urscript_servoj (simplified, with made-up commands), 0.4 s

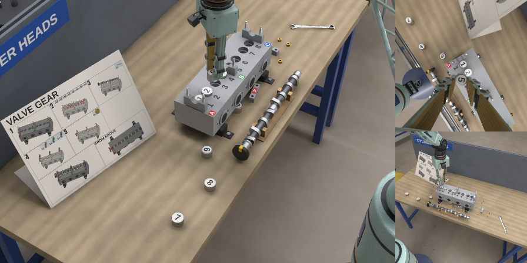R joints 6 24 109 1 47 -58, 705 -69 244, 0 1 -100, 78 -62 -1, 33. Torso joints 120. Camera 59 1106 1438, 35 -58 -74, -86 -51 0
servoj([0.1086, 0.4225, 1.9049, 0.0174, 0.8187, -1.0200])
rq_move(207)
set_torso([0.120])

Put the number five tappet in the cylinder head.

servoj([0.2059, 0.4528, 1.8490, -0.0015, 0.8398, -1.4153])
rq_move(221)
